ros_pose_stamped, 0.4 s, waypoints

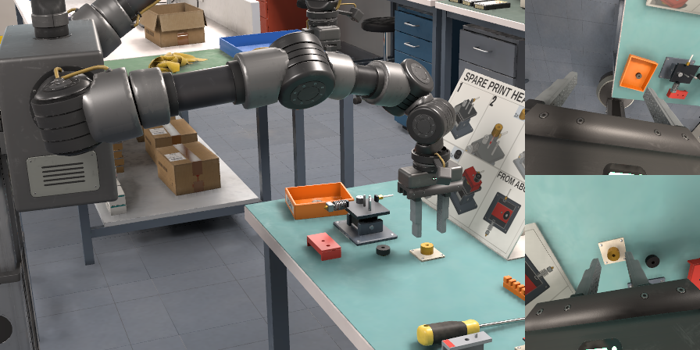R 698 -215 58, 0 0 -100, -99 -11 0, 41. L 619 204 261, 0 0 -100, 0 -100 0, 110. Camera 97 -1634 712, 19 92 -33, 98 -21 -5
right_pose: {position: {x: 0.6980, y: -0.2145, z: 0.0583}, orientation: {x: 0.746, y: -0.666, z: -0.001, w: 0.001}}
right_gripper: {position: 0.0409}
left_pose: {position: {x: 0.6192, y: 0.2044, z: 0.2606}, orientation: {x: 1.000, y: 0.000, z: 0.000, w: 0.000}}
left_gripper: {position: 0.1100}

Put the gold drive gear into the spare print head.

right_pose: {position: {x: 0.6970, y: -0.2144, z: 0.0225}, orientation: {x: 0.746, y: -0.666, z: -0.001, w: 0.001}}
left_pose: {position: {x: 0.6194, y: 0.2041, z: 0.2604}, orientation: {x: 1.000, y: 0.000, z: 0.000, w: 0.000}}
